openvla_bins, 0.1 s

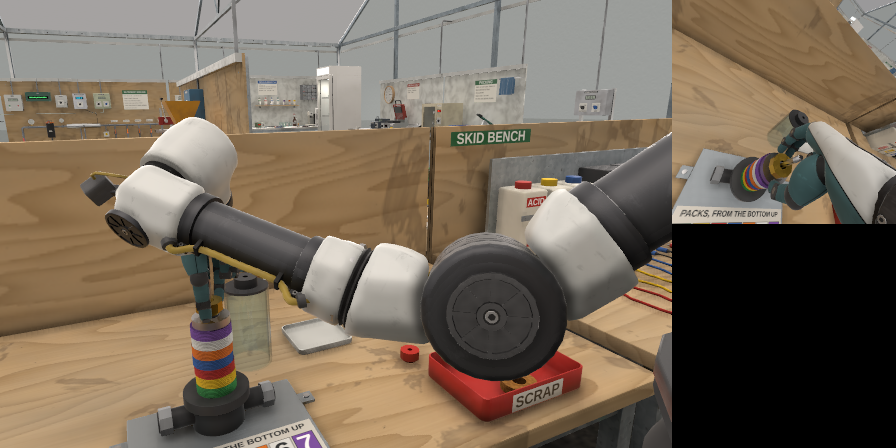R -168 104 607, 1 97 24, -11 -24 97, 42, tips 15 19 124, 24 75 125, 6 75 125, -10 40 61, -22 40 55. Base. Camera 413, -1 -97 -24

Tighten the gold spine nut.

128 128 128 127 89 119 112 128 128 128 128 128 128 128 128 128 128 128 128 128 128 128 128 128 128
